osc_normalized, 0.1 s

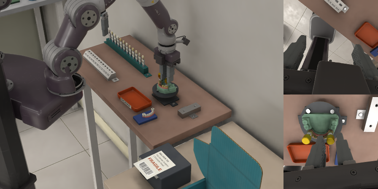R 418 -385 115, -1 0 -100, -28 -96 0, 24. L 409 -62 254, 0 0 -100, 0 -100 0, 94. Base. Camera -865 -1059 1061, 69 43 -58, 50 -86 -4

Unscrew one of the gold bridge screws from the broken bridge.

[-0.005, -0.005, -0.020, 0.000, 0.000, 0.000, 0.49, 0.000, 0.000, 0.000, 0.000, 0.000, 0.000, -1.00, 0.000, 0.000, 0.000]
